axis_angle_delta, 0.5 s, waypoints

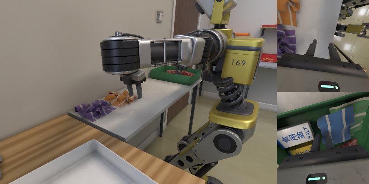R 418 -485 48, 20 1 -98, 98 3 20, 18. L 303 230 123, 0 -24 -97, -100 1 0, 40. Base. Camera -150 805 413, 57 -75 -35, -79 -61 1

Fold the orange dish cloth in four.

right position: 0.1 0.4 4.2; rotation: -0.05 1.00 0.01 4.8; gripper: 2.3
base: 0.0 0.0 0.0
